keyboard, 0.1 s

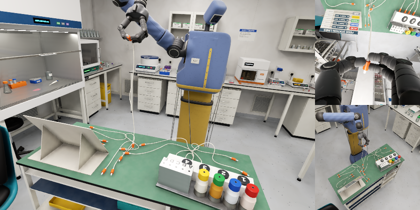R -127 32 865, -18 87 -46, 97 6 -25, 5, tips 0 -15 159, 15 10 160, -15 13 160. Base. Camera 718, 2 38 92, 100 -6 0

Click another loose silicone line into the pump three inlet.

> d3 s12 x5
